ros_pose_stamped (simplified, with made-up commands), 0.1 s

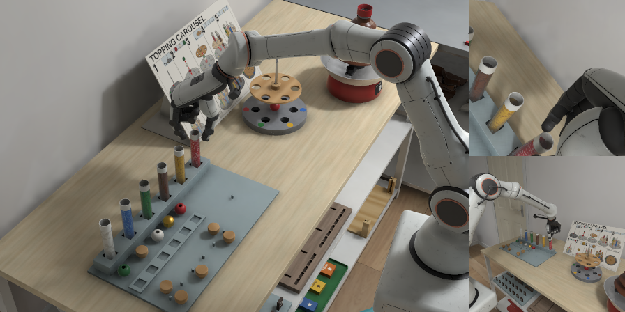R 753 -84 142, -1 0 -100, 96 29 -1, 21, tips 21 37 177, 21 97 178, 9 61 105, -14 57 94, -30 55 84. Base. Camera 114 1178 1290, 29 -70 -66, -92 -39 0
pose: {position: {x: 0.7533, y: -0.0842, z: 0.1420}, orientation: {x: -0.596, y: -0.803, z: 0.001, w: 0.004}}
gripper: {position: 0.0210}
thumb: {thumb_x: 0.0209, thumb_y: 0.0365, thumb_z: 0.1770}
index: {index_x: 0.0215, index_y: 0.0965, index_z: 0.1783}
middle: {middle_x: 0.0092, middle_y: 0.0612, middle_z: 0.1048}
ring: {ring_x: -0.0141, ring_y: 0.0574, ring_z: 0.0936}
little: {little_x: -0.0303, little_y: 0.0553, little_z: 0.0844}
base: {forward: 0.0000, left: 0.0000, turn_left: 0.000}

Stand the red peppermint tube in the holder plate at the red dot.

pose: {position: {x: 0.7532, y: -0.0843, z: 0.1421}, orientation: {x: -0.596, y: -0.803, z: 0.001, w: 0.004}}
gripper: {position: 0.0137}
thumb: {thumb_x: 0.0214, thumb_y: 0.0430, thumb_z: 0.1770}
index: {index_x: 0.0215, index_y: 0.0900, index_z: 0.1783}
middle: {middle_x: 0.0090, middle_y: 0.0608, middle_z: 0.1044}
ring: {ring_x: -0.0142, ring_y: 0.0573, ring_z: 0.0931}
little: {little_x: -0.0299, little_y: 0.0551, little_z: 0.0842}
base: {forward: -0.0001, left: -0.0002, turn_left: 0.000}
